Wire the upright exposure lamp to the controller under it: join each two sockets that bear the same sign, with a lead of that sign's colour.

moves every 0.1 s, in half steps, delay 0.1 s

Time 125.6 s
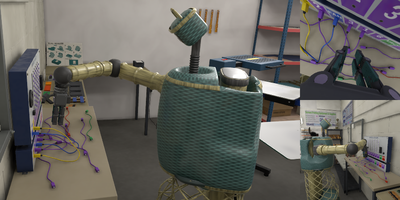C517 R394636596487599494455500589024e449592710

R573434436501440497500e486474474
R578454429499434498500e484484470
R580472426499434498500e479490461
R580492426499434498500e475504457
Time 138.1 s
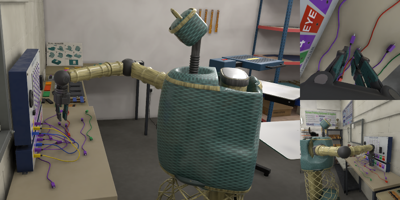C517 R381657653497600505586500551019e469596734

R497522515e506512506
R500512504501502502500
R500506500
R501502497
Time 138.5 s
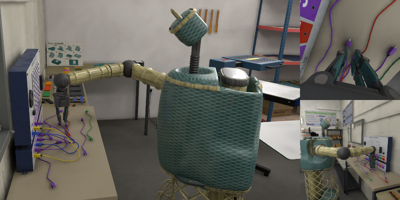C517 R380661657497600505589500546019e470598735

hold
hold
hold
R494504494500498500500
R490510490500496500500
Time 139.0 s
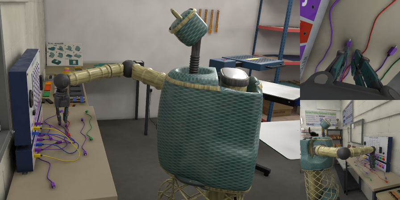C517 R380662657497600505589500546019e470598735

R491518487500494500500
R492522489
R496518493500498500500
R499512498
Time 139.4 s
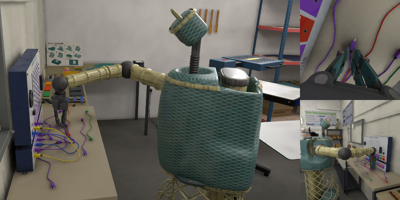C517 R378666654497600505587500549019e467600733

hold
hold
hold
R502500499500500500481
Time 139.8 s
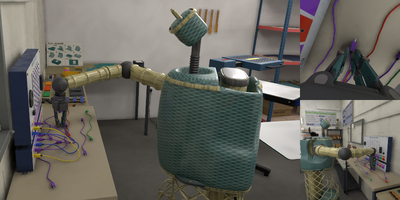C517 R378667654497600505587500549019e468600733

hold
hold
hold
hold
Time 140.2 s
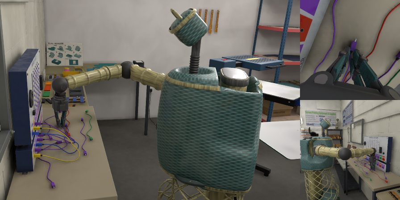C517 R378667654497600505587500549012e468600733

hold
R500488500
R501474497500498500500e499492498
R504452486501490502500e499488498
R509440470499480503500
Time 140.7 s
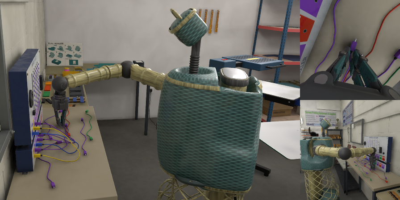C517 R378663654497600505586500550011e468598733

R518438445498462505500
R527448422498446510500e493482490
R529452414495438512500e493486490
R529454414494438510500e494488492
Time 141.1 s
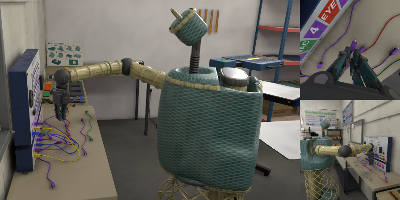C517 R382651641490599502566505575011e466594731

R526452416491438509500e489492488
R523452415490438507500e485496485
R521452416489438506500e484494483
R520452419489438506500e480500479
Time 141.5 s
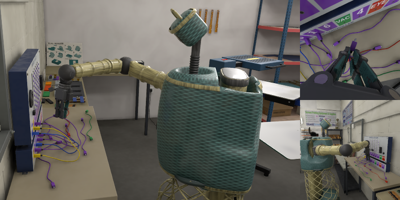C517 R388641623485598490525513596012e463592728

R519454420489438506500e479500477
R509460423488442504500e473502471
R488476439492458502500e469510467
R469492458494476501500
